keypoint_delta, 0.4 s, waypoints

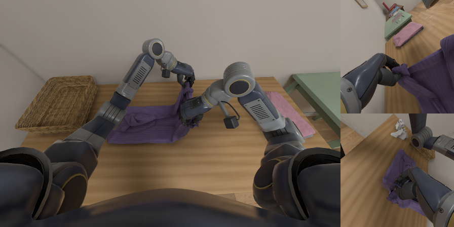R 86 419 214, 14 99 1, -99 14 2, 0, tips 17 46 121, 21 61 126, 4 59 125, -13 54 122, -27 55 109. L 80 420 426, 14 99 1, -98 14 -15, 1, tips 19 -44 122, 24 -61 126, 4 -59 125, -12 -53 122, -27 -55 109. Base. Head 0 58. Camera 1442, 0 85 53, 100 0 0

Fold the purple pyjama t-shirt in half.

R502500500500500500500500500t503525486i499480492m501491496r500500500l500500500 L503500500502499501494501499t501472485i496522491m500511495r500499500l500500500 B499517500
